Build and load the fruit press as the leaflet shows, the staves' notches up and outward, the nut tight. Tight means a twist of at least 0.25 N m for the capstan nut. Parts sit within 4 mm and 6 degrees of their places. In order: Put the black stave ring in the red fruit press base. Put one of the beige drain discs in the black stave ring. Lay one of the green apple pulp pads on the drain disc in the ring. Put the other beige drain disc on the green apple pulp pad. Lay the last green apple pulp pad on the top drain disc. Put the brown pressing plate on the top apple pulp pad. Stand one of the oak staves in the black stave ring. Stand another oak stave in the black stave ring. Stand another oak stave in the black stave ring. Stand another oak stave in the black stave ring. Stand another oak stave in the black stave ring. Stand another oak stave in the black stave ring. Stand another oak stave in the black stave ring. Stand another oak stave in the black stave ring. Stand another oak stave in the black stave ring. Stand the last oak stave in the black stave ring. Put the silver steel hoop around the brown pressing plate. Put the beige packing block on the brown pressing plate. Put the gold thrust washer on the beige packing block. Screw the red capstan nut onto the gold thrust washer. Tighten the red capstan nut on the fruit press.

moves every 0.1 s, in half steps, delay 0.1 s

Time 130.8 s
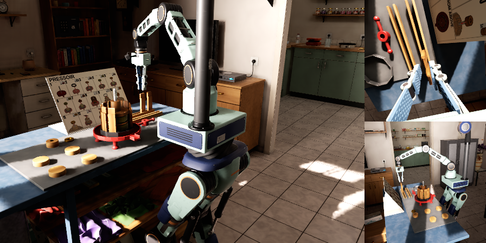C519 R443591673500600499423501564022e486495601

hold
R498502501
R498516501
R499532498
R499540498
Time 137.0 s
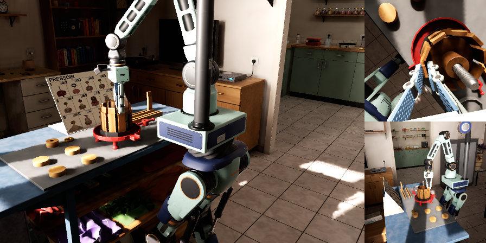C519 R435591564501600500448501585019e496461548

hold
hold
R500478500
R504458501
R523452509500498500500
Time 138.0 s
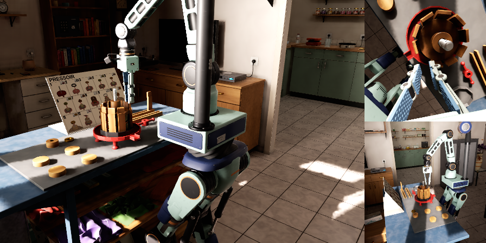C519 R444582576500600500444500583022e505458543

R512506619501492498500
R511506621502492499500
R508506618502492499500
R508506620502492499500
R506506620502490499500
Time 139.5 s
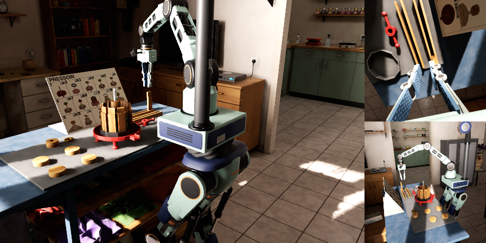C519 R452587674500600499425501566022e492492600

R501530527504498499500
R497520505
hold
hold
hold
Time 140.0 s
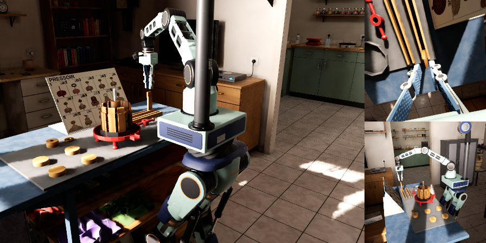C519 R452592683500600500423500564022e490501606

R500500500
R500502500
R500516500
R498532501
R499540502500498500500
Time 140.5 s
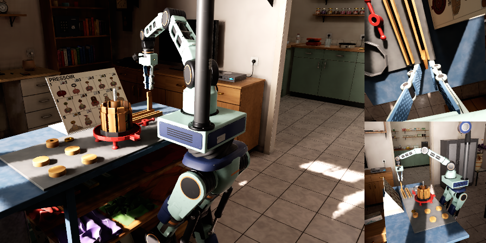C519 R452594683500600500423500564022e490501606

R499538502
R500532500
R502526499
R502514499
hold
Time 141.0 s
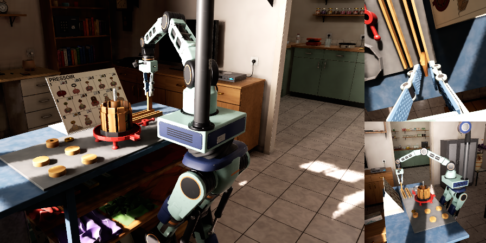C519 R452603683500600500423500564022e490504608

hold
R498498501500500500478
hold
hold
hold
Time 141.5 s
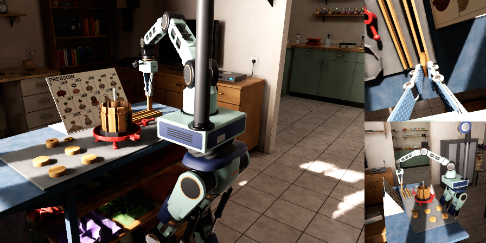C519 R452603683500600500423500564008e490504608

hold
hold
hold
hold
R500478500
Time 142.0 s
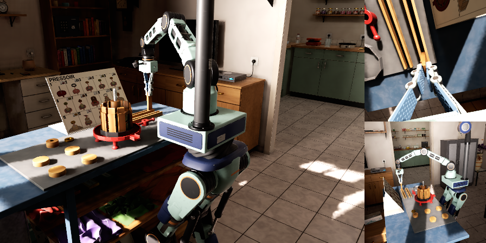C519 R452603683500600500423500564007e490504608

R501456496
R502448475
R502456446498496501500
R501466415498492501500
R502478390500492500500
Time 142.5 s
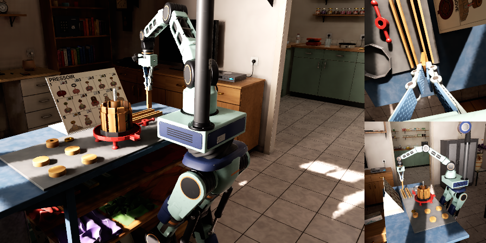C519 R452592675500600500422500562007e492495603

R503482377500492500500
R503482377498492499500
R504486379496492499500
R503486377496490499500
R501484378498490499500
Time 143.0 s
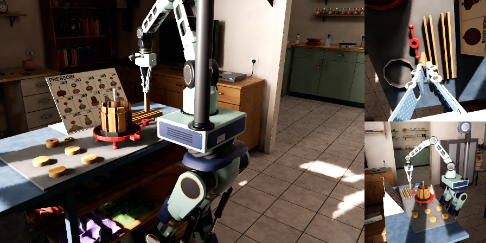C519 R453588641499600501417499556007e497473582

R502484380498492499500
R501486378498492499500
R503484375496490499500
R503484375496490499500
R503484375498490499500
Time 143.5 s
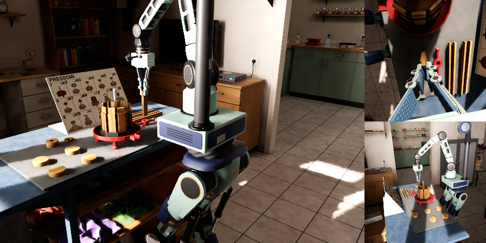C519 R454583608500600501412499548007e503462559

R502484380498492501500
R496484381498492501500
R476484391496490499500
R452488411496490499500
R446502444
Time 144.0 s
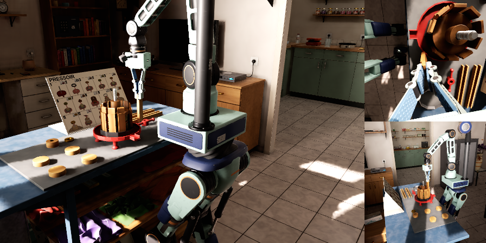C519 R452579577500600501409500540007e511457538

R453516469498496501500
R467524492
R476524504
R488514503
R496504501
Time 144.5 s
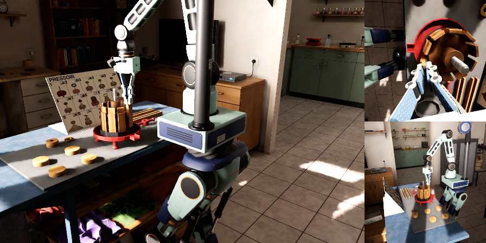C519 R442584571500600500408500538007e505458544

R500498500500500500500
hold
hold
R496506501
R494510500502500499500
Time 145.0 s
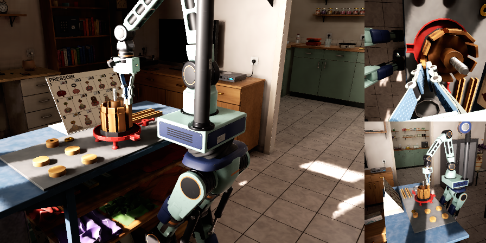C519 R442584571500600500408500538007e505458544

R494512500
R498514501
R500518500
R500520500
R500522500
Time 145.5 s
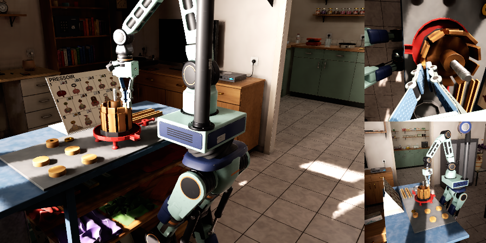C519 R441588571501600501408500538007e502459547

R500522500
R500514500
hold
hold
R500502500500500500515
hold
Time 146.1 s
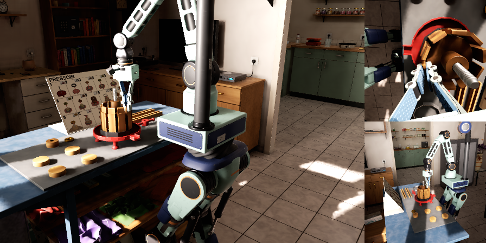C519 R441591571500600501408500538007e500460549

R500502500
hold
hold
hold
R500478500
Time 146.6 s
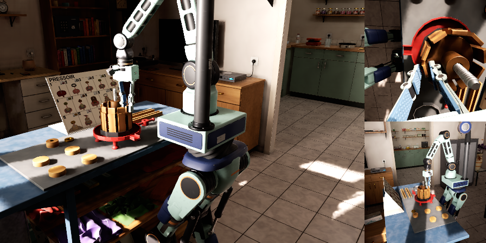C519 R441592571500600501408500538022e500460550

R502454501
R516446512500504500500
R532456529500510500500
R555492552500516500500
R573528568500522500500
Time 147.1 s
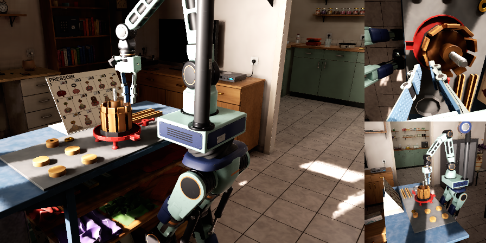C519 R445582575500600501409499541022e507458542

R584548577498526499500
R586550577499526498500
R582548576502524499500
R584548575502526499500
R584548575502526499500
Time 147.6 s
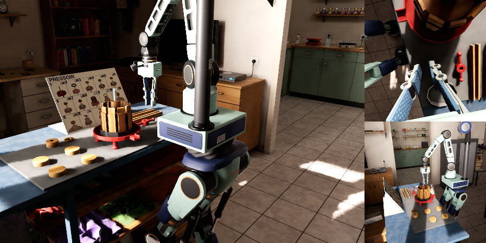C519 R466592594500600500421500561022e508459550

R586550577501526498500
R584548575501524498500
R582548576502524499500
R579546574502524499500
R573544568502522499500
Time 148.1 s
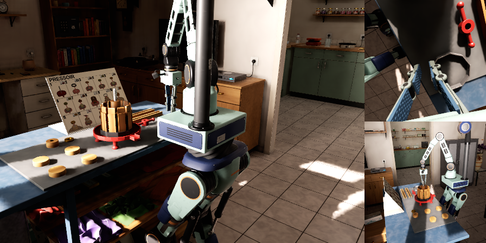C519 R489606615500600499437500578022e509464568

R546544542502514499500
R519540518
R502524506
hold
hold
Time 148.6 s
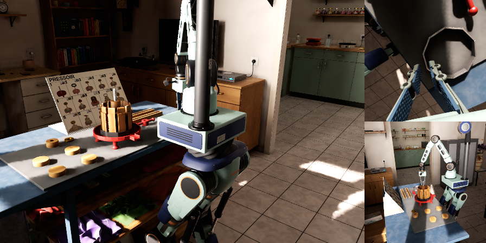C519 R500616625500600499446500584022e511471581

hold
R499500498500502500500
R499502498
R500516500
R498532501
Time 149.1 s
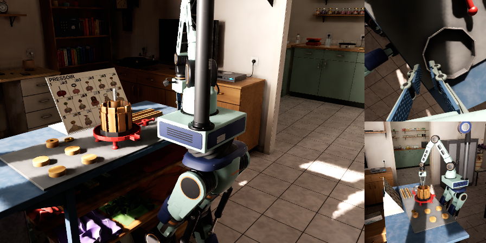C519 R499616625500600500447500585022e510471581

R498538501
R499538498
R500532500
R500526500
R500512500
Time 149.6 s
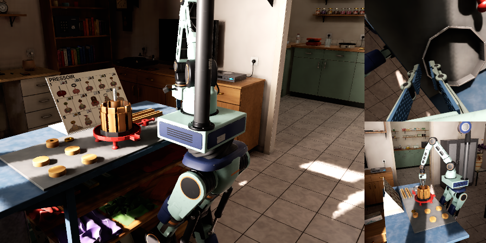C519 R499626624500600500447500585022e509476589

hold
R500500500
R500500500500502500478
hold
hold
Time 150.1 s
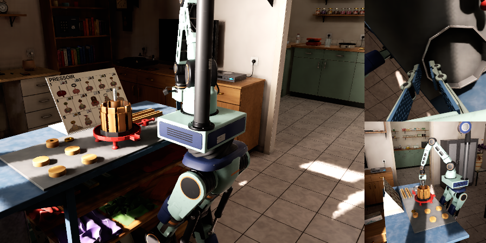C519 R499627624500600500448500585019e508477590

hold
hold
hold
hold
R500500500
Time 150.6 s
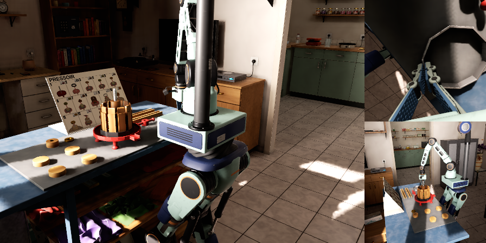C519 R499627624500600500448500585003e508477590

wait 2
Re487500497
Re474500494
Re467500492
Re465502493
Re463502493
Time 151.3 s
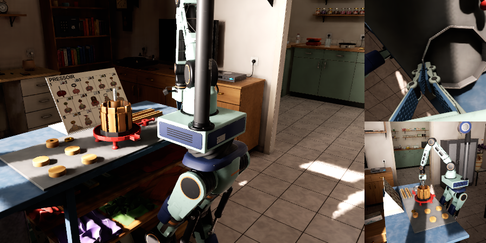C519 R499627624500600500448500585003e504477589

Re463504493
R498500501e461504492
R498490501e467500484
R498468501e482484470
R498440499e495466450
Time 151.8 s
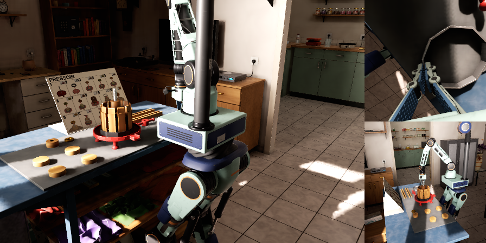C519 R499626624500600499448501585003e494478587

R497410495
R488392487
R475384475
R461388463
R447396448
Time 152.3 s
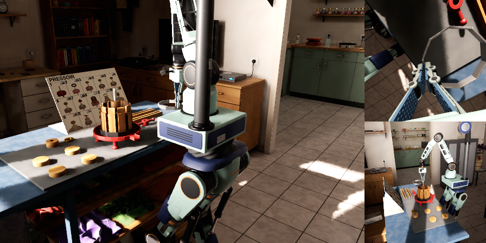C519 R495600621500600500448500585003e497465565

R436408436502500501500
R428424428
R420434424
R417442420
R417444420
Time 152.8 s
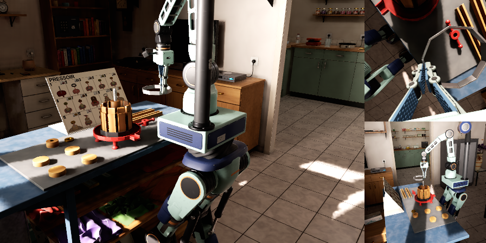C519 R476578602500600502448499585003e514457541

R417444418501500504500
R417444418
R414442417e519500495
R412446417e508500506
R412456417501500504500
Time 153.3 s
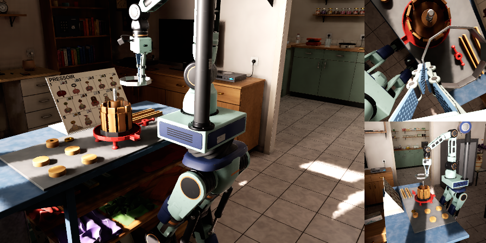C519 R454562580500600503448497585003e522457535

R417476420
R431514433
R453552454
R476578479
R493586496
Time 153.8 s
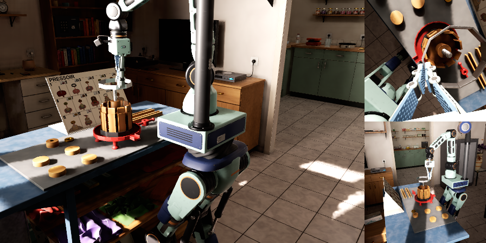C519 R436566563499600503448497585003e514457536

R501570502
R501546502
R502520499
R502504499
hold
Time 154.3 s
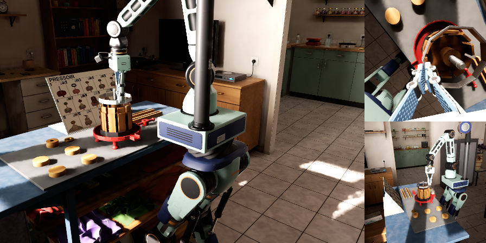C519 R436579563498600503448497585003e505458537

hold
R499508502500498500500
R499518502498498501500
R501520502
R500516500500500500500
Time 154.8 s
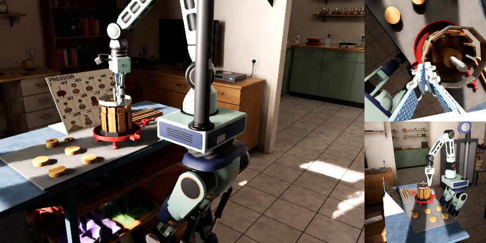C519 R436582563498600502447498585003e503458538

R500514500
R500512500
R500508500
hold
hold
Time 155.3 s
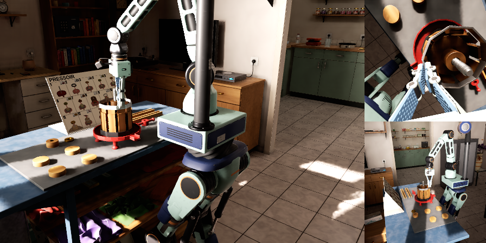C519 R436585563499600502447498585003e500459538

hold
R501500502500500500510
R500500500500500500508
hold
hold
hold
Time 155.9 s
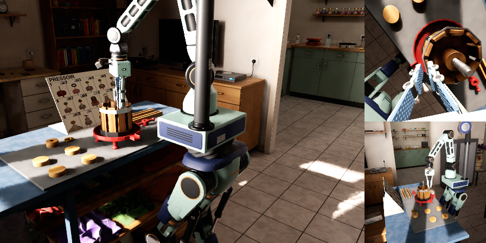C519 R436585563499600502447498585014e500459538

hold
R498474501
R490454501
R452464498500504500500
R410490494499508498500
R385514495499508498500
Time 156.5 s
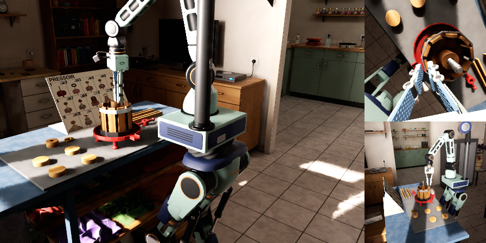C519 R432579563498600502448497586014e501459538

R377526495498510501500e389538502
R381530494498510501500
R376532493501510502540
R379532494501510502540
R377530495499510502540
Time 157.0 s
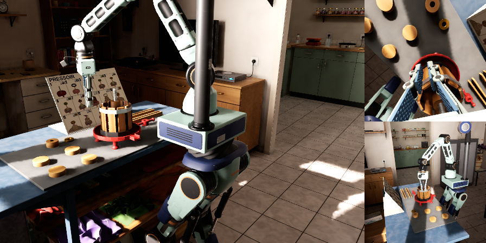C519 R399585561500600501456499590016e472470539

R377532495499510502540
R379536494501510502534
R391546495501508502500
R408558495499506504500
R440574499499504504500
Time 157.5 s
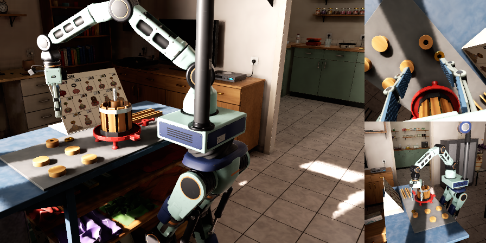C519 R367595560502600500464500593072e446493541

R469584500
R488574501
R498552501
R501528502501502502500
hold
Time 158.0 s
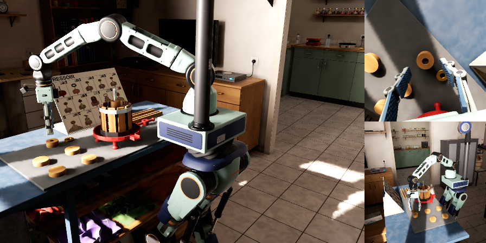C519 R359613560500600500466500594072e437508542

R500500500
hold
R500502500
R500518500
R502538499
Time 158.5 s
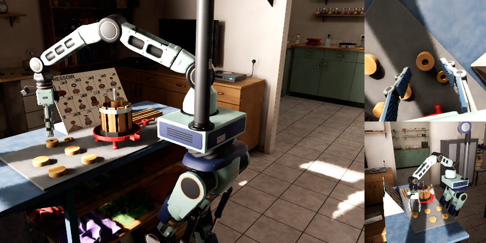C519 R359615560500600500467500594072e437508542

R502546499
R501546502
R499538502
R500530500
R500516500
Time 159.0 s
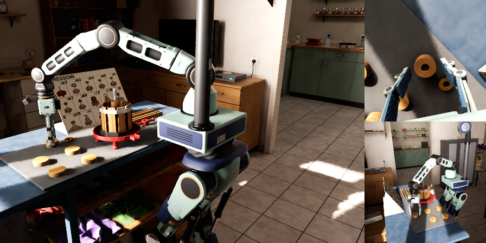C519 R359626560500600500467500594072e434514543

hold
hold
R500500500500500500462
hold
hold
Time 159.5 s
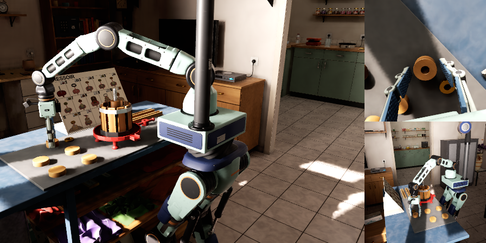C519 R359628560500600500467500594066e434515543

hold
hold
hold
hold
hold
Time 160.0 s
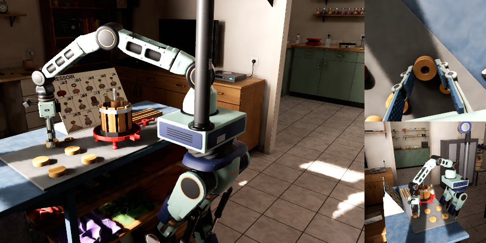C519 R359628560500600500467500594049e434515543

R500478500
R502454499e510472491
R511428501e518454491
R522416505e530440494
R545410513
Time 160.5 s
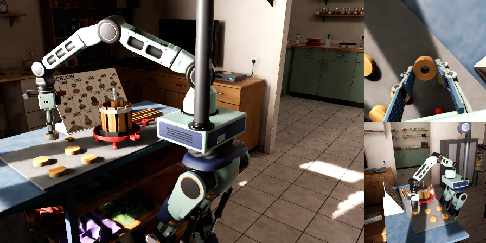C519 R360616560500600500467500594049e436509542

R569416517
R582422520
R587426523
R587428525
R589426524
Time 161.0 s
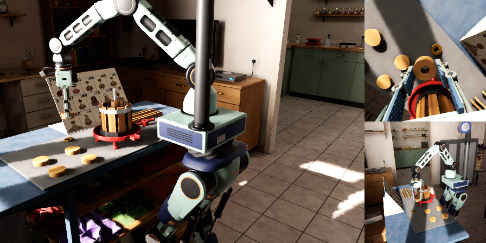C519 R380594565499600500467499594049e453485542

R588428523
R588428523
R587428525
R589426524
R587426523
